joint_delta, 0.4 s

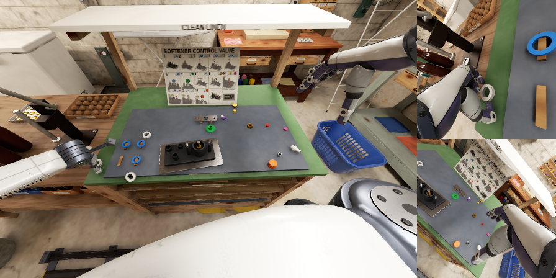R joints 72 111 -23 140 -69 86 -141, 290 -346 1195, 0 0 -100, 100 0 0, 96, tips 15 -12 123, 21 106 124, 4 106 125, -13 107 122, -28 104 102. L joints 79 61 -105 107 37 -72 85, 540 361 837, -8 16 -98, -91 -42 0, 29, tips 16 -16 107, 16 -77 107, 6 -43 74, -10 -40 66, -21 -39 60. Torso joints 692. Base. Head -18 53. Camera 121 -23 1395, 58 -19 -79, -31 -95 0

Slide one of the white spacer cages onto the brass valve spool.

L500500500500500500500492t501494499i501507500m500500499r500500499l500500500
